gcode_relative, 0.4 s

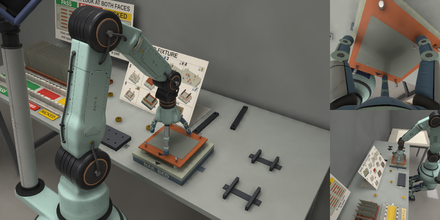R 327 -31 84, 0 0 -100, -1 -100 0, 142, tips 0 -82 147, 71 41 147, -71 41 147. Base. Camera -422 -606 853, 65 51 -56, 60 -80 -4

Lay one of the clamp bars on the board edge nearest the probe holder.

G91 G1 X0.0 Y-0.3 Z34.7
